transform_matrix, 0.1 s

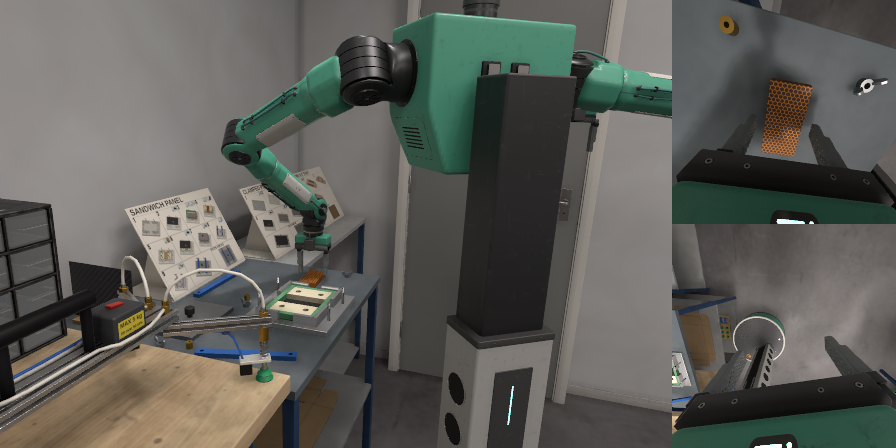R 285 -488 461, 0 0 -100, -35 -94 0, 110. L 545 236 38, -2 0 -100, -53 -85 1, 73. Base. Camera -882 582 550, 93 -28 -24, -28 -96 2
right matrix: 0.938 -0.348 -0.005 0.285 -0.348 -0.938 0.003 -0.488 -0.006 -0.001 -1.000 0.461; gripper: 0.110
left matrix: 0.849 -0.528 -0.016 0.545 -0.528 -0.849 -0.003 0.236 -0.013 0.011 -1.000 0.038; gripper: 0.073
base: 0.000 0.000 0.000

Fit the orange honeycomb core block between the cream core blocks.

right matrix: 0.938 -0.348 -0.004 0.285 -0.348 -0.938 0.003 -0.488 -0.004 -0.001 -1.000 0.462
left matrix: 0.849 -0.528 -0.013 0.545 -0.528 -0.849 -0.003 0.236 -0.010 0.010 -1.000 0.024
